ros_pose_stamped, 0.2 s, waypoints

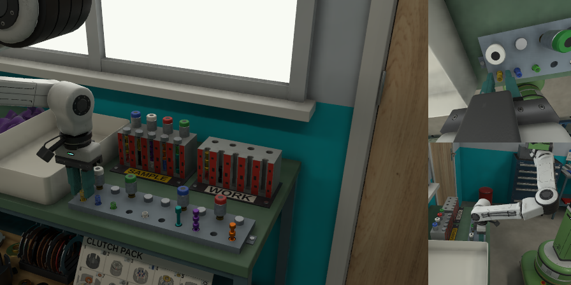R 644 211 844, 0 0 -100, -1 -100 0, 26. Base. Camera -131 -412 1434, 84 32 -44, 36 -93 2
pose: {position: {x: 0.6438, y: 0.2109, z: 0.8436}, orientation: {x: 1.000, y: -0.005, z: -0.001, w: 0.002}}
gripper: {position: 0.0259}
base: {forward: 0.0000, left: 0.0000, turn_left: 0.000}

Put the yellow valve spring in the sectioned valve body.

pose: {position: {x: 0.6437, y: 0.2111, z: 0.8434}, orientation: {x: 1.000, y: -0.004, z: 0.000, w: 0.001}}
gripper: {position: 0.0089}
base: {forward: 0.0002, left: -0.0002, turn_left: 0.000}
